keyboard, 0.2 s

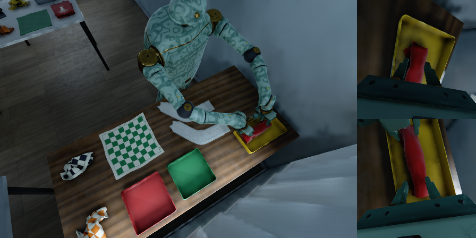R 434 951 352, 58 81 -1, 47 -34 -82, 44. L 554 950 421, 35 92 -19, 48 -35 -81, 42. Base. Camera 1005, 0 91 42, 100 0 0

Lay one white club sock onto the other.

R> a13 r18 L> a8 r20 w5
